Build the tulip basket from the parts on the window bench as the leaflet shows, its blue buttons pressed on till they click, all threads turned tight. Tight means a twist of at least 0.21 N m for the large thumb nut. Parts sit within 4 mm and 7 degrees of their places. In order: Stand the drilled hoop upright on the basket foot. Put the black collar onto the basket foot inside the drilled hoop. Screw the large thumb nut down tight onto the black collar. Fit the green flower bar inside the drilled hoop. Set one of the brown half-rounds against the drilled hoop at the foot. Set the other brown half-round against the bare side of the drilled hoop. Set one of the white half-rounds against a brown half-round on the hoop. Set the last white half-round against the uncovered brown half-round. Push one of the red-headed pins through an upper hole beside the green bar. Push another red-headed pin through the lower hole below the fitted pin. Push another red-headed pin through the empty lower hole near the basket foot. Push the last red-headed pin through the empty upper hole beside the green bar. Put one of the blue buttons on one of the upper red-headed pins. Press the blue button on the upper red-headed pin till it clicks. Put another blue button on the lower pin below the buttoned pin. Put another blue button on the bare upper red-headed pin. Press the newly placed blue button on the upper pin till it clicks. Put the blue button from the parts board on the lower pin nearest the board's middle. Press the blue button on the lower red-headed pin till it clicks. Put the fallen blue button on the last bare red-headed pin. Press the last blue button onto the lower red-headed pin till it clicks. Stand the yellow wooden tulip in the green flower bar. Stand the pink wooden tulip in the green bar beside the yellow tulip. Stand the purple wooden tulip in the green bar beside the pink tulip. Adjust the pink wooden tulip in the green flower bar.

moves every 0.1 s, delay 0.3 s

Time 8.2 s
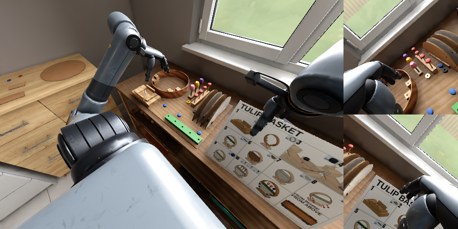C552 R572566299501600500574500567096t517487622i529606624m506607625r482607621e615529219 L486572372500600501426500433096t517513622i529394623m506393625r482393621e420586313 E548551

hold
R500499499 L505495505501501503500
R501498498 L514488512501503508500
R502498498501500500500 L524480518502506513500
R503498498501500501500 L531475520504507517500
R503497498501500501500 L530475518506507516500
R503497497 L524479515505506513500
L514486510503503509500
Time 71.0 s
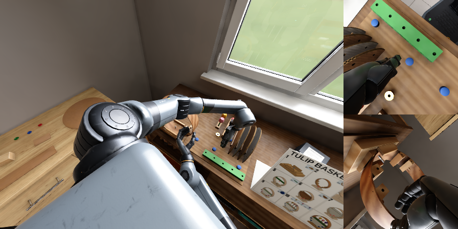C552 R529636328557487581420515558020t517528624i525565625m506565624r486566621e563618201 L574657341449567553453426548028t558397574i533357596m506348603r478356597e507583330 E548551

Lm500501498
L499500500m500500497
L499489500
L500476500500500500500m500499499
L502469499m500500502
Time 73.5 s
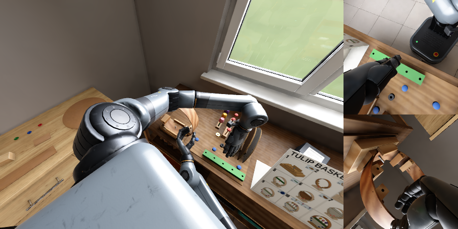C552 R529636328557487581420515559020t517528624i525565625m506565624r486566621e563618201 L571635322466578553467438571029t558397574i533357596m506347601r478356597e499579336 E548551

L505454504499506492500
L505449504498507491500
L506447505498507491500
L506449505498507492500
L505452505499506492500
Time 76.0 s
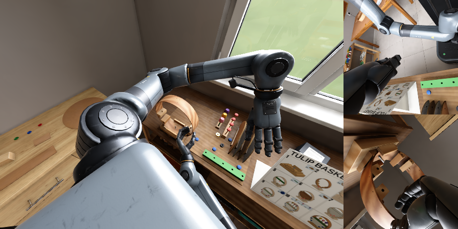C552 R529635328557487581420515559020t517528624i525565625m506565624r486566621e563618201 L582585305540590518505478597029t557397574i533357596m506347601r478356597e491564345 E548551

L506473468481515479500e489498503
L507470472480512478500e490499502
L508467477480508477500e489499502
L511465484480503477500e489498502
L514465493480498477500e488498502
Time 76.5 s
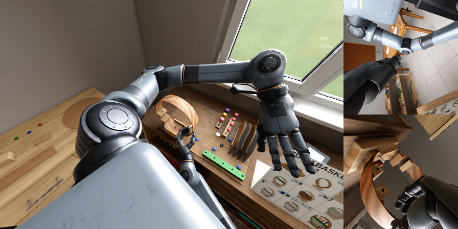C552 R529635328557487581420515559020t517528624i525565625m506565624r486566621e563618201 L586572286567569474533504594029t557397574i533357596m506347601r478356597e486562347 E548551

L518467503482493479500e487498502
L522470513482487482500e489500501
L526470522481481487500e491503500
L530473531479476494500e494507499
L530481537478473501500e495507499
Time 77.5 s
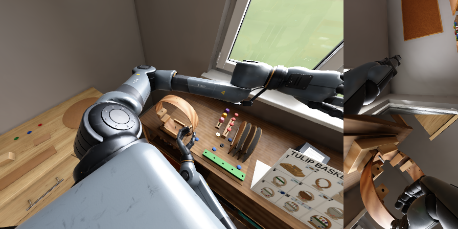C552 R529635328557487581420515559020t517528624i525565625m506565624r486566621e563618201 L610546305597525499486557581029t557397574i533357596m506347601r478356597e477564348 E548551

L500535513496489526500e505502499
L496527507499493526500e510500499
L492519506501494525500e512496500
L489513510502493524500e513495500
L487507513503493522500e513493500
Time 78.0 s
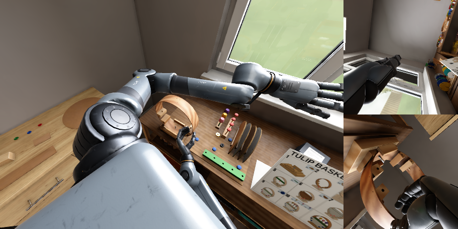C552 R529635328557487581420515559020t517528624i525565625m506565624r486566621e563618201 L612567316573566517441548565029t557397574i533357596m506347601r478356597e479566347 E548551

L485505512503494521500e513492500
L482503510503495520500e512492500
L480501508503495519500e511493500
L479499506504496518500e510493500
L479497505503498517500e509492500
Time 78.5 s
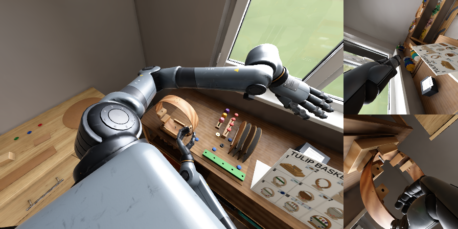C552 R529636328557487581420515559020t517528624i525565625m506565624r486566621e563618201 L603573322538588528420515559029t557397574i533357596m506347601r478356597e485563347 E548551

L480496504503499516500e510494499
L481496504503499514500e509495499
L482496503502499513500e508495499
L483495502502499511500e505494500
L485495501502500509500e504495500
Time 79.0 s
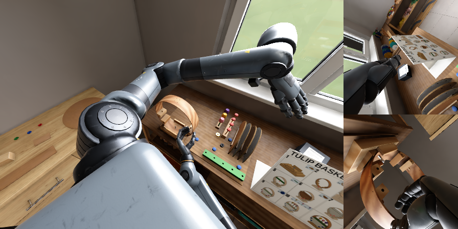C552 R529635328557487581420515559020t517528624i525565625m506565624r486566621e563618201 L590572325508593535418486555029t557397574i533357596m506347601r478356597e489559347 E548551

L488496501502500508500e506497499
L491496501501500507500e505498499
L494497501501500504500
L496499501501500502500
L498500500
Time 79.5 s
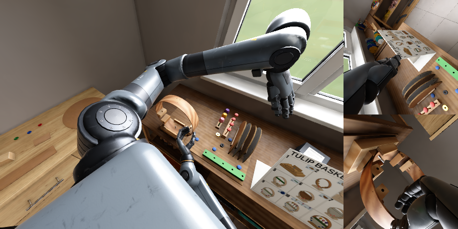C552 R529635328557487581420515559020t517528624i525565625m506565624r486566621e563618201 L582570327492592538421471554029t557397574i533357596m506347601r478356597e492557346 E548551

hold
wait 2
Lt503501500i500501501
Lt518516510i499508509m500506506r501507507
Lt522544528i498519518m500519515r504538522
Lt502573543i497528522m500535520r508584510
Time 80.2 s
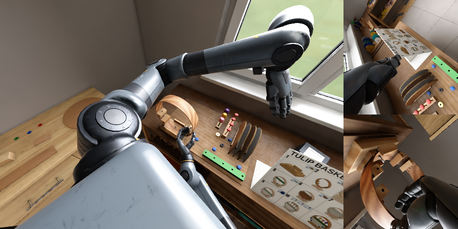C552 R529635328557487581420515559020t517528624i525565625m506565624r486566621e563618201 L581569327491592539422469554029t558397574i533357597m506347601r478356597e492557346 E548551

Lt461588540i497528517m500536516r508592467
Lt445573522i498519510m500525508r504560449
Lt454540506m500512503
Lt476521497
Lt489509497m500502500r500500496
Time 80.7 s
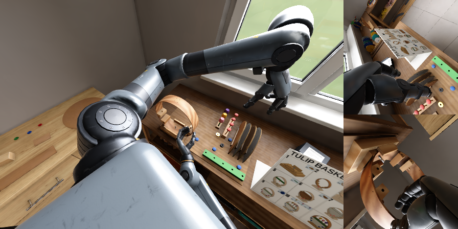C552 R529635328557487581420515559020t517528624i525565625m506565624r486566621e563618201 L581569327491592539422469554085t543492625i529393623m506388624r487458581e492557346 E548551

R500501500 L500505500499498500500t495497500i500505501m500506500
R499504499501499500500 L501517500498493498500t497488501i499510501m500511500
R499506498 L501531501497488496500t499487501i499511501m500512500
R499507498501499499500 L502542501495484495500i499512500m500512500
R498508497501498499500 L502550501493481494500i499511500m500512500
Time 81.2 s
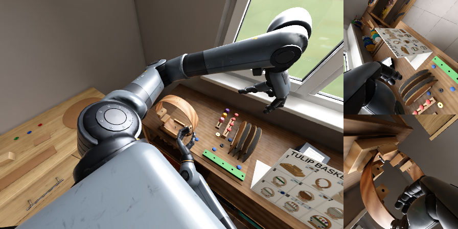C552 R529636328557486581420514558020t517528624i525565625m506565624r486566621e564618202 L581573327490592537419471551090t517506623i528400625m506398625r487460567e491559347 E548551

R498510497501498499500 L501555501492479493500i499511500m500512500
R498511497501498499500 L498558500493478492500t500513498i499511500m500512500
R498511496501498499500 L496558500494478492500i499511500m500512500
R497513495501498499500 L494558500495478492500t500495500i500499500m500500499r500500499
R497514496502498498500 L492558499495478491500t500475500i500502499m500502498r500500497
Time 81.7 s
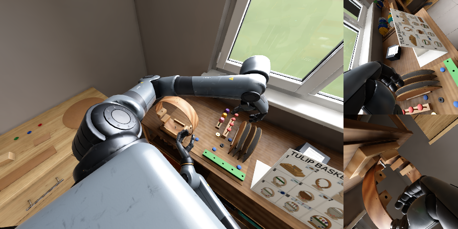C552 R528641326554484583418514556020t517528624i525565625m506565624r486566621e567617203 L582600327491597521403486520066t517500624i527418625m506418625r487460567e480575343 E548551

R497514496502497499500 L492558499496478491500t500497500i500504500m500504500r500500499
R497513496502497499500 L493558500497478492500t500501499m500504501r500500501
R498512496502498499500 L497558501498478494500t500500499m500504501
R498511496501498499500 L502558502498478495500t500492499m500502500
R498510497501498499500 L510556502498478495500t500489500
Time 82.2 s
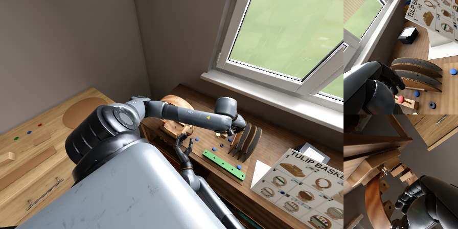C552 R526648324549480585416514552020t517528624i525565625m506565624r486566621e570615207 L579632327500600509402502479054t517496624i526426625m506425624r487460566e467594332 E548551

R499509497501498499500 L520551504498480497500t500488500
R499508497 L523543504497484499500t501485498i499508498m500507498r500500499
R499508498500499499500 L520533504498490499500t500499500i500500499m500500501r500500499
R499505499501499500500 L513521503499495499500t500499500i500498500m500498500r500499500e517503493
L506509502t499501501r500500501
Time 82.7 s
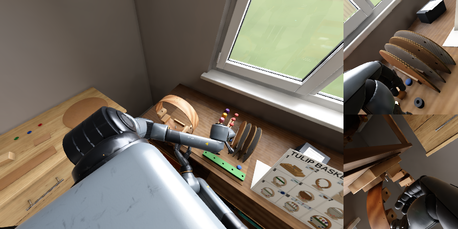C552 R525654322546477586415515550020t517528624i525565625m506565624r486566621e570615209 L586660328504600504417506444035t517480623i526429625m506429624r487460567e473609316 E548551

R499501500 L501501501500499500500m500499500
hold
hold
hold
L499511501
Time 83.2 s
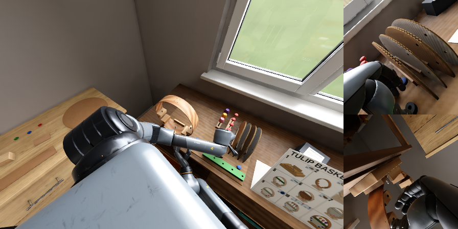C552 R525655322545477586414514549020t517528624i525565625m506565624r486566621e570615210 L590666329504600503420505440036t517479624i526427625m506427624r487460567e478610314 E548551

L498521502
L498522502
L500517502
L500510500
L500503500
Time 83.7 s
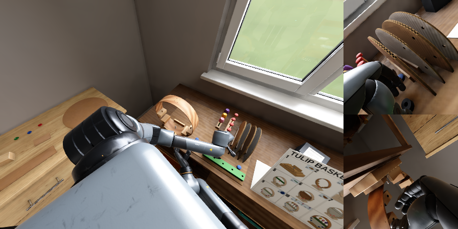C552 R525655322545477586414514549020t517528624i525565625m506565624r486566621e570615210 L589672330504600504420505440036t517479624i526427625m506427625r487460567e478610312 E548551

hold
Lt501500500
Lt501497500i500502500m500503500
Lt501491500i499508500m500508500
Lt501488500i499512500m500512500
Lt501490500i499509500m500508500
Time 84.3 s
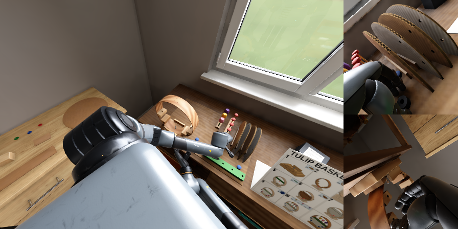C552 R525655322545477586414514549020t517528624i525565625m506565624r486566621e570615210 L590674330504600503420505440035t516479624i526427625m506428625r487460567e479611312 E548551

Lt501494498i500502499m500502499r500500499
Lt501490497i500502499m500503498r500500497
L500500501t501488497i500503499m500504498
L501487500t501490498i500504499r500500497
L500472499500500499500i500505499r500500497
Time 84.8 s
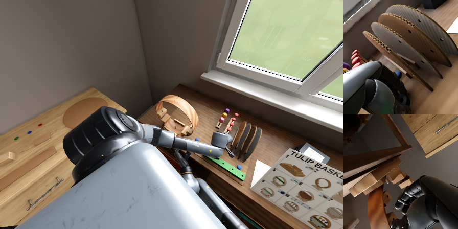C552 R525655322545477586414514549020t517528624i525565625m506565624r486566621e570615210 L590674330504600503420505440018t517471623i525436624m506437624r487460566e479611312 E548551

L486465491501501497500m500505498r500500497e477498507
L470465482503501495500r500500497e459499504
L459467478503501493500r500500497
L453469477503501492500
L451471479503501492500r500499497
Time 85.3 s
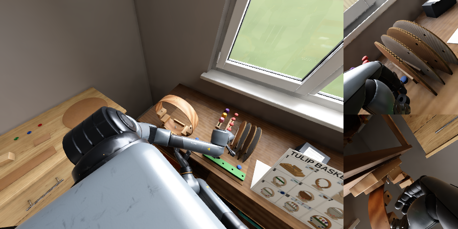C552 R524655322545477586414514549020t517528624i525565625m506565624r486566621e569615210 L583661326508600505420510441016t517470623i525437625m506437624r487460561e469610314 E548551

L450471480504501492500
L449472483504501493500e440479489
L448474487503501493500t500491498r500499499e440471489
L445476492503500493500e439462485
L444477496503499494500e440453481
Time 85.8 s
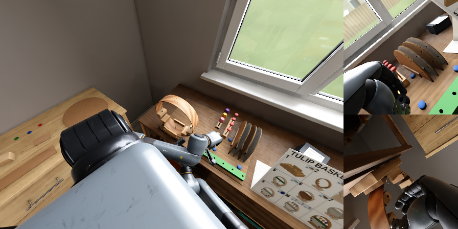C552 R525655322545477586414514549020t517528624i525565625m506565624r486566621e570615210 L557644316524596512422526443016t517470623i525437625m506437624r487459557e437604308 E548551

L443479502502498496500e445444480
L443482510502497497500e451437478
L447489522500495500500
L452497534499494503500
L463507545497492505500e490465500
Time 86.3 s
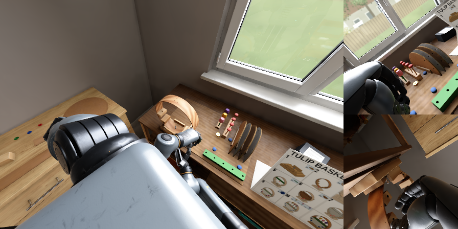C552 R525655322545477586414514549020t517528624i525565625m506565624r486566621e570615210 L528632316533593517427537443016t516470624i525437625m506437624r487458557e406577298 E548551

L474516552495491507500e503478521
L485522555494490509500e515486540
L494527555494490511500e523494548
L501532551494490511500e529504547
L505533545494491510500e530513539
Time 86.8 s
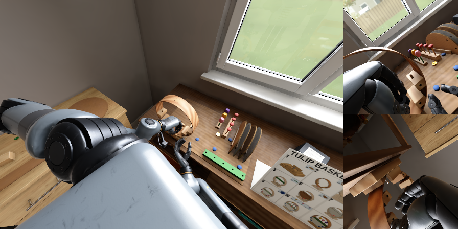C552 R525655322545477586414514549020t517528624i525565625m506565624r486566621e570615210 L510637339521597513433524430016t516470624i525437625m506437624r487458557e403559303 E548551

L506532532495494508500e524521524
L505528518497496506500
L503516507
L501504501
L500500499500500500500
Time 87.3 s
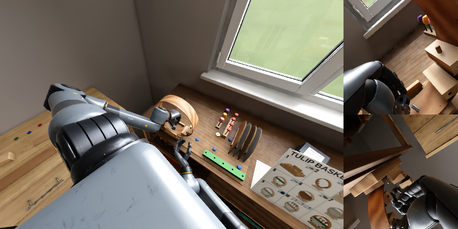C552 R525655322546477586414514549020t517528624i525565625m506565624r486566621e570615210 L511655359503600504440506420016t516470624i525437625m506437624r487458557e416567320 E548551

hold
hold
hold
L499503499500500498500
L499506497499500497500
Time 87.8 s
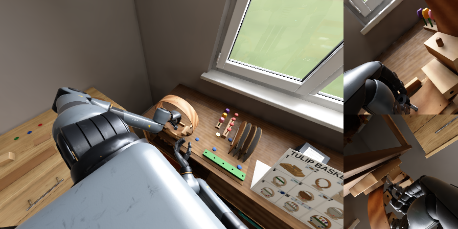C552 R525655322545477586414514549020t517528624i525565625m506565624r486566621e570615210 L512656360503600504440505420016t516470624i525437625m506437624r487458557e417569320 E548551

L499505497
hold
Lt502491498r500499500
hold
hold
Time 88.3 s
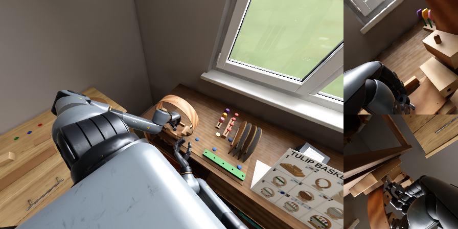C552 R525655322545477586414514549020t517528624i525565625m506565624r486566621e570615210 L511658359505600503441506420016t516470624i525437625m506437624r487458557e416570319 E548551

L500502499
L501504499
L501504500
L500503500
L500502500
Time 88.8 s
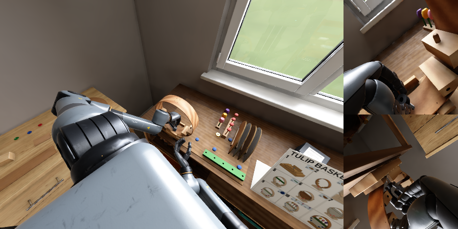C552 R525655322545477586414514549020t517528624i525565625m506565624r486566621e570615210 L511659359505600503441506420016t517470624i525437625m506437624r486457557e416571318 E548551

hold
hold
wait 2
L500505500
L500511500
L500514500
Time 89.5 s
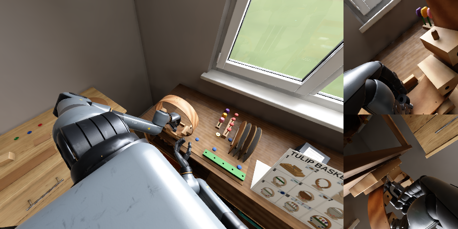C552 R525655322545477586414514549020t517528624i525565625m506565624r486566621e570615210 L511660359505600503441506420016t517470624i525437625m506437624r486457557e416572318 E548551

L500513499
L499508499
hold
L500500500
hold
